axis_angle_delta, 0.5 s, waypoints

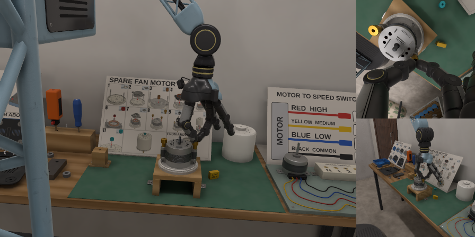R 567 -282 953, -1 0 -100, 66 -75 -1, 0, tips 0 -11 174, 30 111 168, 0 10 176, -30 113 166. Base. Camera -286 -278 1285, 95 6 -32, 9 -99 6

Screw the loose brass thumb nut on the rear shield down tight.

position: 0.0 0.0 0.4; rotation: 0.05 -0.03 1.00 19.3; gripper: 2.2; thumb: 0.0 -1.6 0.2; index: 0.0 0.9 -0.7; middle: 0.0 1.5 0.2; ring: 0.0 0.9 -0.7
base: 0.0 0.0 0.0
